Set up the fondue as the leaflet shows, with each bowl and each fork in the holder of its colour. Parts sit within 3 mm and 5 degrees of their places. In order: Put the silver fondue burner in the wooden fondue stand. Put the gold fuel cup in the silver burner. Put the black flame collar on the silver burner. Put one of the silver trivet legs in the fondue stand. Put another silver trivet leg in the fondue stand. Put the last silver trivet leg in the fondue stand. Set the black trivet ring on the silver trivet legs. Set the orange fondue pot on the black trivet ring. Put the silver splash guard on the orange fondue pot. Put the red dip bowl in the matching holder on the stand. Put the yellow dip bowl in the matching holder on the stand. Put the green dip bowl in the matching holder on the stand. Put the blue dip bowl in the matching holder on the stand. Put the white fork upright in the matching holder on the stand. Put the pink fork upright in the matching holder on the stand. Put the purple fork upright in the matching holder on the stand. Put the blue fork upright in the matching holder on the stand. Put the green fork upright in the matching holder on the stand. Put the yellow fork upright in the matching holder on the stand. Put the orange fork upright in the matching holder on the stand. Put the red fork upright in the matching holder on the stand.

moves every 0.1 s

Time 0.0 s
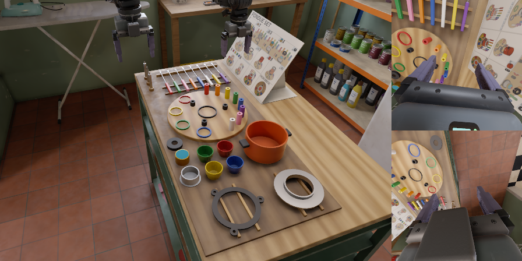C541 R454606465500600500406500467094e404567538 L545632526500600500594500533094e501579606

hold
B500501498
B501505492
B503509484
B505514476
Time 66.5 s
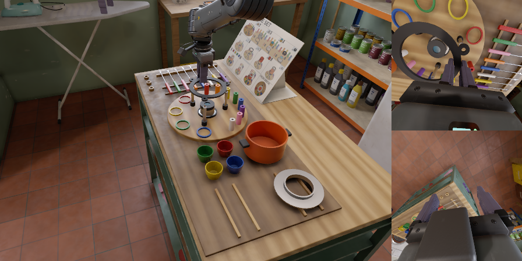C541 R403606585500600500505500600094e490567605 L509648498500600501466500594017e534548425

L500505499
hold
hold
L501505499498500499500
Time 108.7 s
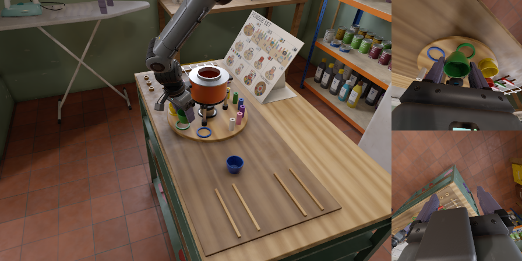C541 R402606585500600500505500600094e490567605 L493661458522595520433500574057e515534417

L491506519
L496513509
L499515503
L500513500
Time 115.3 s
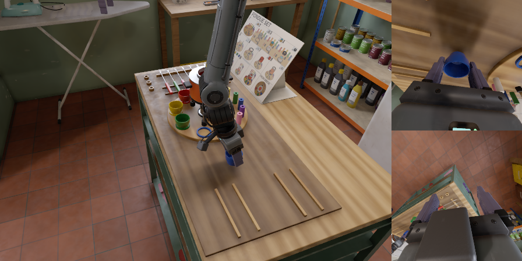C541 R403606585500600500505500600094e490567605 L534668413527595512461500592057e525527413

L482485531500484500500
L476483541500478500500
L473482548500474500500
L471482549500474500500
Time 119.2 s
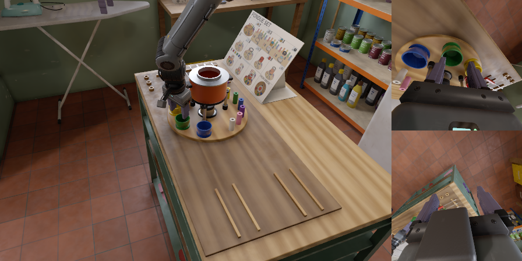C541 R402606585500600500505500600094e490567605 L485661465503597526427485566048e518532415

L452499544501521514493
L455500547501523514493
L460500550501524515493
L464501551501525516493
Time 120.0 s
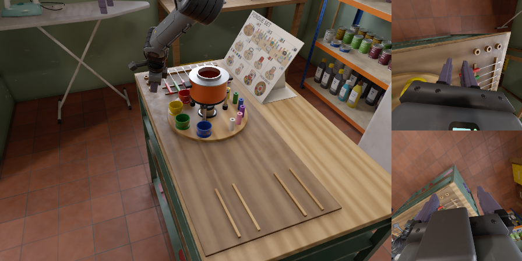C541 R402606585500600500505500600094e490567605 L458661508480592535504465594022e506551431

L506502550501525516500
L514502550501525517500
L522502550501526517500
L529501550501526516500
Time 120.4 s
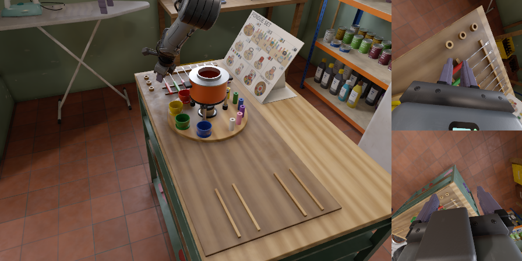C541 R403606585500600500505500600094e490567605 L466662531474585545547470583022e505558439

L537501549501525516500
L544501547501524515500
L548502544501523514500
L549501541501522514500
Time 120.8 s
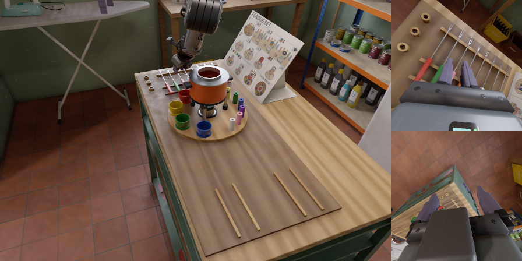C541 R403606585500600500505500600094e490567605 L485663551474579556579484559022e508565447

L551501538501520513500
L552501534501518511500
L546501527501515509500
L537501519500511507500
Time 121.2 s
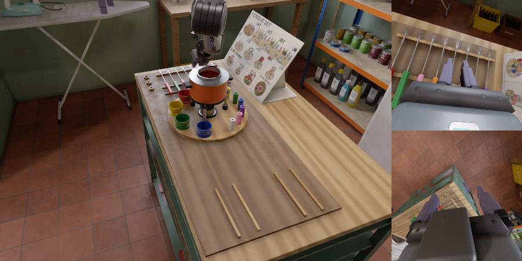C541 R403606585500600500505500600094e490567605 L506663565477574563593497538022e512570456

L525503511500506504500
L515505506500503502500
L507508502
L502509500
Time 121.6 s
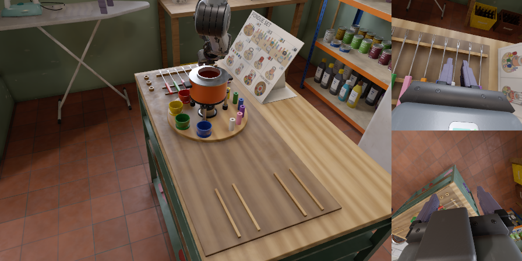C541 R403606585500600500505500600094e490567605 L512666567477573564594500533022e515573460

L499506500
hold
hold
hold
L500510500
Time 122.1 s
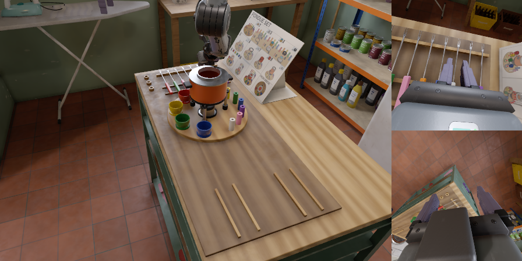C541 R403606585500600500505500600094e490567605 L512667567477573564594500533022e515573461

L500519500500501500500
L500522500
L500520500
L501512500
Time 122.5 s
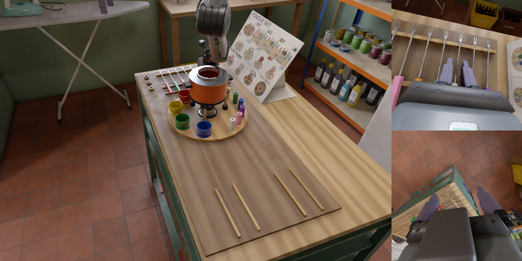C541 R403606585500600500505500600094e490567605 L511676567478573564594500533022e516575466

hold
L500500499
L500500500500500500478
L500500500
hold
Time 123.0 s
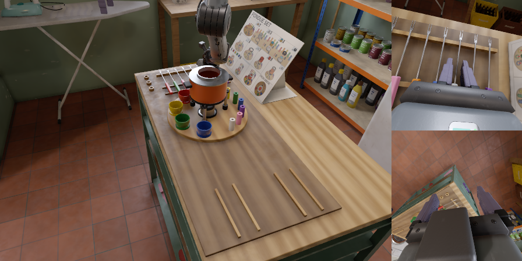C541 R403606585500600500505500600094e490567605 L512676567478573564595500533022e517575467

hold
hold
hold
hold
hold
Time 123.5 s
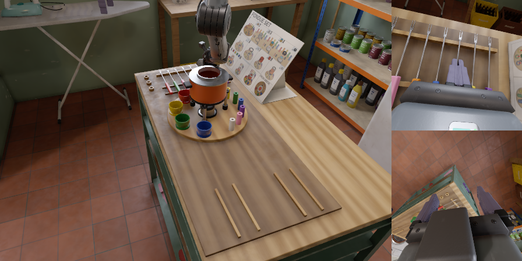C541 R403606585500600500505500600094e490567605 L512676567478573564595500533003e517575466

L500491500
L501482500
L506483497500499498500
L514488494499497496500
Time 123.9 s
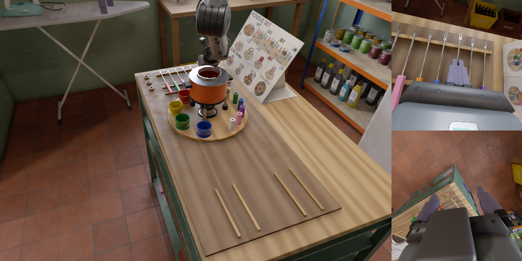C541 R402606585500600500505500600094e490567605 L512672567478573564594499533003e516574462

L526490487498494493500
L536489480497490489500
L544487471496486485500
L549485465495484482500
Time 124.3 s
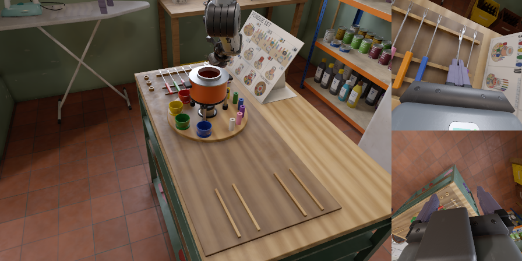C541 R402606585500600500505500600094e490567605 L528666558482580558587485547003e524571454

L549483460495483480500
L547481457495482479500
L542480455494481478500
L538480454494480477500
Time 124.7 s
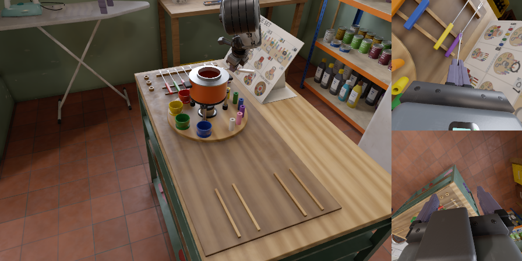C541 R403606585500600500505500600094e490567605 L548658539495588548563466570003e534562440

L531480453494480477500e502470466
L525480452494481477500
L519479451494481477500
L514479450494481477500
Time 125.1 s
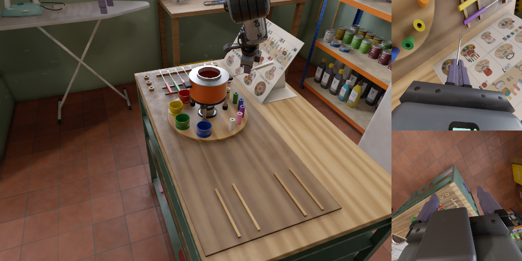C541 R403606585500600500505500600094e490567605 L560648518513591540525457587003e533547424

L506480448494481477500
L499481448494480477500
L493484447494480477500
L488487446494481477500
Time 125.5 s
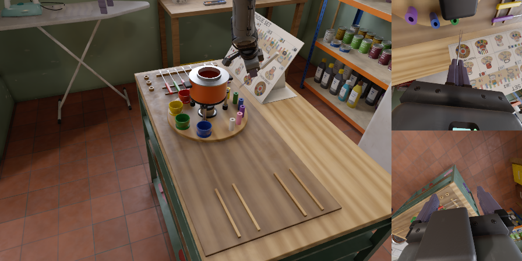C541 R403606585500600500505500600094e490567605 L560640495532586539484464592003e527527413

L481490445494481477500
L475491446494481477500
L471492447495481478500
L469493451495483480500
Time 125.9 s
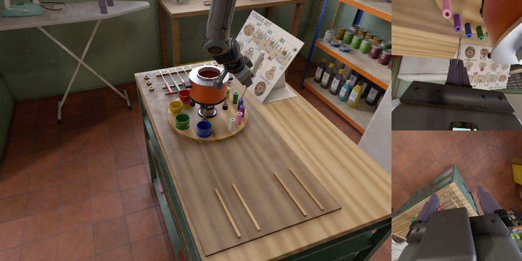C541 R403606585500600500505500600094e490567605 L552636474546578543453481586003e521514409

L471495460496487484500
L474496470497490488500
L481500481498493492500
L488504489499497496500
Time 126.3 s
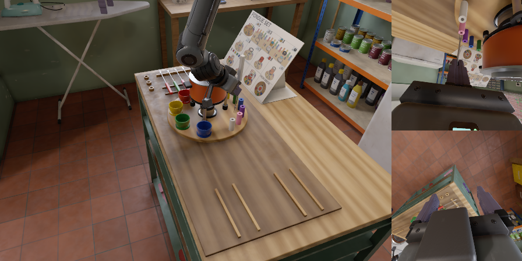C541 R402606585500600500505500600094e490567605 L538634457554569549434499575003e519514409

L496506496
L499507500
L500507500
L500505500
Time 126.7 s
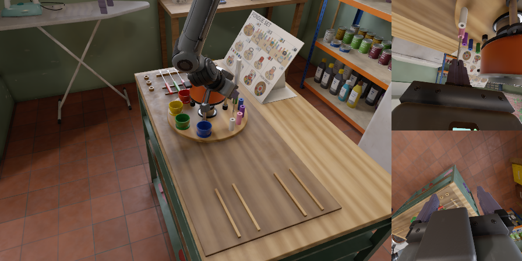C541 R403606585500600500505500600094e490567605 L537637456555568549433500574003e518517410

hold
hold
hold
L500504500
